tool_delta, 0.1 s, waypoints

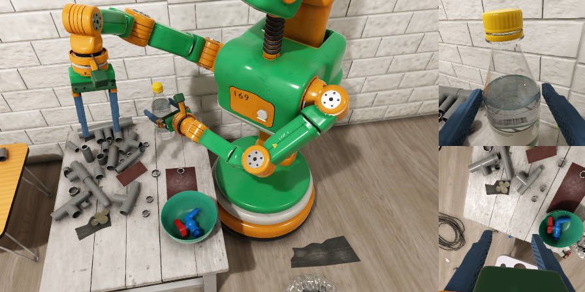R -259 508 505, -8 97 -21, 91 15 38, 52. L -200 721 811, -60 26 76, 78 0 62, 80. Camera 839, 0 75 66, 100 0 0

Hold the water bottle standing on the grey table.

R500501499500500499500 L500500499501500500455
